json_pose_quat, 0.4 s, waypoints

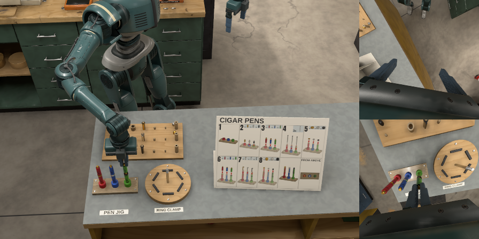R 449 -585 159, 0 -1 -100, 79 62 0, 7. L 479 149 375, 0 0 -100, 0 100 0, 110. Base. Camera 1190 -1234 1441, -40 54 -74, 81 58 -1
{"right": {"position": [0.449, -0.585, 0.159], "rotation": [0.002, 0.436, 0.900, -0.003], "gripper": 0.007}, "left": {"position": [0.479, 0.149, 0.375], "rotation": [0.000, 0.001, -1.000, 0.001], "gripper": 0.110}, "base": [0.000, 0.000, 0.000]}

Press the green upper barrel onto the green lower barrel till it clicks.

{"right": {"position": [0.449, -0.584, 0.149], "gripper": 0.000}}
